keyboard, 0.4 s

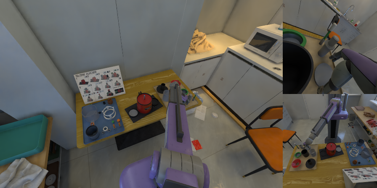R 394 904 688, 0 100 0, 95 0 -30, 91, tips 15 -6 122, 24 100 120, 6 100 123, -9 32 79, -18 32 70. Base. Head -20 49. Camera 1672, 0 75 66, 100 0 0

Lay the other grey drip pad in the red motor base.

> a6 f20 s4
